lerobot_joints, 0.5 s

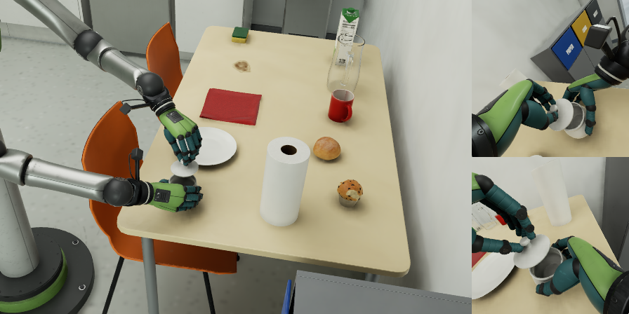R joints 32 7 -13 50 71 -38 -2, 692 -79 45, 8 82 -56, 99 -11 -1, 79, tips 16 1 125, 22 93 126, 4 96 125, -12 91 121, -27 93 108. L joints 45 6 -47 66 30 -41 5, 691 -59 133, 26 -18 -95, -77 56 -31, 11, tips 15 -33 124, 21 -62 126, 4 -57 125, -12 -54 122, -28 -56 109. Camera 982 -1077 1024, -11 76 -64, 98 19 6
{"right_j1.pos": 31.8, "right_j2.pos": 6.8, "right_j3.pos": -13.0, "right_j4.pos": 49.6, "right_j5.pos": 71.2, "right_j6.pos": -38.1, "right_j7.pos": -2.2, "right_grip.pos": 82, "right_thumb_x.pos": 15.6, "right_thumb_y.pos": 1.0, "right_thumb_z.pos": 125.0, "right_index_x.pos": 21.5, "right_index_y.pos": 93.2, "right_index_z.pos": 126.1, "right_middle_x.pos": 4.0, "right_middle_y.pos": 96.5, "right_middle_z.pos": 125.2, "right_ring_x.pos": -12.5, "right_ring_y.pos": 91.4, "right_ring_z.pos": 121.4, "right_little_x.pos": -27.1, "right_little_y.pos": 92.7, "right_little_z.pos": 107.9, "left_j1.pos": 44.9, "left_j2.pos": 5.8, "left_j3.pos": -47.3, "left_j4.pos": 66.2, "left_j5.pos": 30.1, "left_j6.pos": -40.9, "left_j7.pos": 4.8, "left_grip.pos": 12, "left_thumb_x.pos": 15.0, "left_thumb_y.pos": -33.5, "left_thumb_z.pos": 124.3, "left_index_x.pos": 21.3, "left_index_y.pos": -62.3, "left_index_z.pos": 125.8, "left_middle_x.pos": 4.5, "left_middle_y.pos": -57.1, "left_middle_z.pos": 125.2, "left_ring_x.pos": -12.4, "left_ring_y.pos": -53.9, "left_ring_z.pos": 121.7, "left_little_x.pos": -27.8, "left_little_y.pos": -55.7, "left_little_z.pos": 109.4}

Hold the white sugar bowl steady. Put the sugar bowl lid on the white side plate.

{"right_j1.pos": 31.7, "right_j2.pos": 6.8, "right_j3.pos": -13.0, "right_j4.pos": 49.6, "right_j5.pos": 71.2, "right_j6.pos": -38.1, "right_j7.pos": -2.3, "right_grip.pos": 67, "right_thumb_x.pos": 15.4, "right_thumb_y.pos": 20.4, "right_thumb_z.pos": 125.1, "right_index_x.pos": 20.3, "right_index_y.pos": 84.3, "right_index_z.pos": 126.9, "right_middle_x.pos": 3.8, "right_middle_y.pos": 89.6, "right_middle_z.pos": 125.2, "right_ring_x.pos": -11.9, "right_ring_y.pos": 87.7, "right_ring_z.pos": 121.4, "right_little_x.pos": -27.1, "right_little_y.pos": 92.7, "right_little_z.pos": 108.1, "left_j1.pos": 42.2, "left_j2.pos": 11.4, "left_j3.pos": -44.3, "left_j4.pos": 71.9, "left_j5.pos": 26.9, "left_j6.pos": -43.9, "left_j7.pos": 9.7, "left_grip.pos": 0, "left_thumb_x.pos": 17.1, "left_thumb_y.pos": -52.1, "left_thumb_z.pos": 118.1, "left_index_x.pos": 20.3, "left_index_y.pos": -49.1, "left_index_z.pos": 121.7, "left_middle_x.pos": 4.7, "left_middle_y.pos": -52.8, "left_middle_z.pos": 123.3, "left_ring_x.pos": -12.5, "left_ring_y.pos": -53.8, "left_ring_z.pos": 121.7, "left_little_x.pos": -27.8, "left_little_y.pos": -55.6, "left_little_z.pos": 109.4}
